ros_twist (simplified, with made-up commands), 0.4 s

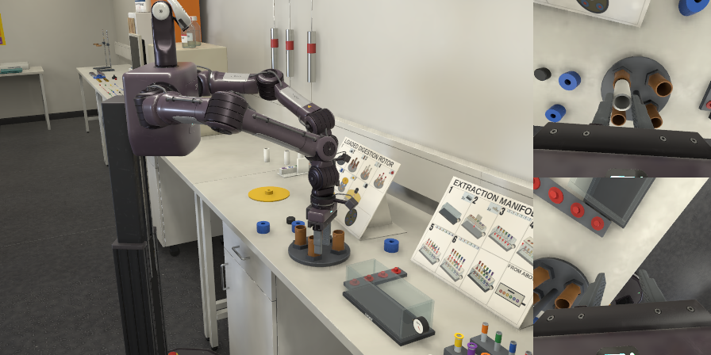R 556 -304 143, 0 0 -100, -37 -93 0, 53. L 565 -11 157, 0 0 -100, 50 -86 0, 28. Base. Camera 539 -1672 810, -10 94 -32, 100 9 -2

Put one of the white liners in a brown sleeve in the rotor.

right_twist: {linear: {x: 0.000, y: 0.000, z: 0.000}, angular: {x: 0.00, y: 0.00, z: 0.00}}
right_gripper: {position: 0.053}
left_twist: {linear: {x: -0.001, y: -0.001, z: -0.052}, angular: {x: 0.00, y: 0.00, z: 0.00}}
left_gripper: {position: 0.000}
cmd_vel: {linear: {x: 0.000, y: 0.000}, angular: {z: 0.000}}
